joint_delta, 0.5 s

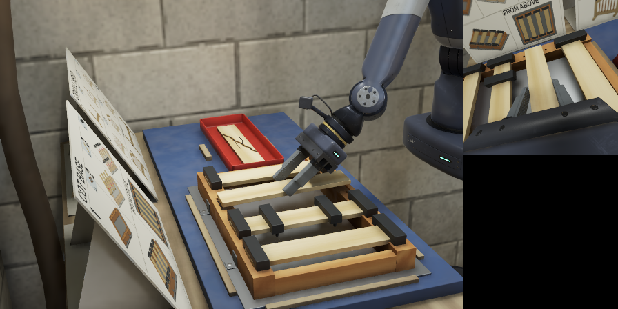R joints -21 45 102 62 -24 139, 596 123 93, 75 -9 -66, -12 -99 0, 49. Torso joints 471. Base. Camera 1081 1092 617, -33 -86 -39, -93 38 -4

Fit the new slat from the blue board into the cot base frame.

R502519493481498519489 B500500500
